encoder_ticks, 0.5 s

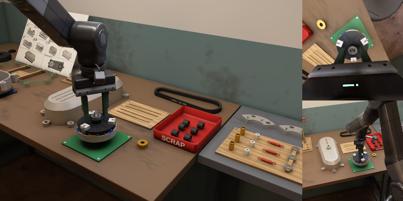R joints 15 37 93 0 50 -44, 490 -185 95, 0 0 -100, -48 88 0, 44. Torso joints 489. Camera -243 -365 497, 90 3 -43, 4 -100 2
2222,2473,3107,2047,2612,1550,44,489

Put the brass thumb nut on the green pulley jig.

2289,2452,3056,2048,2685,1268,44,489
